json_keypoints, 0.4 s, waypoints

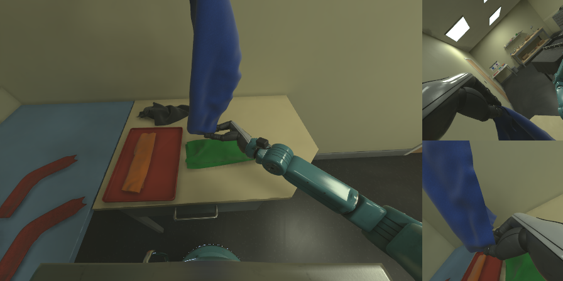R 475 9 976, 0 99 -14, 100 0 0, 0, tips 15 41 125, 22 50 125, 5 46 125. L 524 18 1392, 1 -45 -89, -1 89 -45, 0, tips 15 -37 126, 21 -50 126, 3 -51 126. Base. Head 0 52. Camera 143 0 1360, 62 0 -78, 0 -100 0
{"right": {"points": [474.9, -109.7, 993.0, 465.3, 9.2, 976.3, 485.3, 9.1, 976.3], "thumb": [15.4, 40.8, 125.0], "index": [22.4, 49.6, 125.5], "middle": [4.6, 45.8, 124.8]}, "left": {"points": [523.1, 72.4, 1498.7, 523.6, 27.1, 1387.1, 523.9, 9.2, 1396.1], "thumb": [14.7, -37.0, 125.6], "index": [21.2, -50.2, 125.6], "middle": [3.3, -50.8, 125.7]}, "base": [0.0, 0.0, 0.000], "head": [0.001, 0.900]}

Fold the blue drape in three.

{"right": {"points": [477.6, -131.8, 1036.0, 469.1, -13.3, 1016.3, 489.4, -13.7, 1015.5], "thumb": [18.3, 68.9, 112.0], "index": [18.5, 30.8, 116.8], "middle": [4.7, 38.2, 120.3]}, "left": {"points": [530.0, 85.9, 1494.6, 531.7, 41.9, 1382.5, 533.4, 24.0, 1391.3], "thumb": [18.7, -69.0, 111.5], "index": [19.0, -31.1, 116.8], "middle": [4.9, -41.8, 120.2]}, "base": [0.1, -0.1, 0.000], "head": [0.001, 0.899]}
